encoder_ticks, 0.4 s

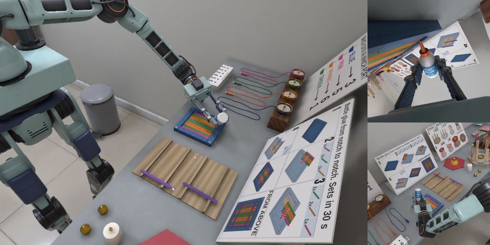R joints -82 90 -29 61 -55 66 -25, 520 422 73, 91 -38 -16, 42 88 25, 34. Torso joints 430. Base. Camera 762 -125 606, -42 58 -69, 79 61 3
1116,3077,1714,2741,1418,2795,1769,34,430,0,0,2048

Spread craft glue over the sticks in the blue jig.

1118,3083,1715,2734,1419,2796,1768,29,430,0,0,2048
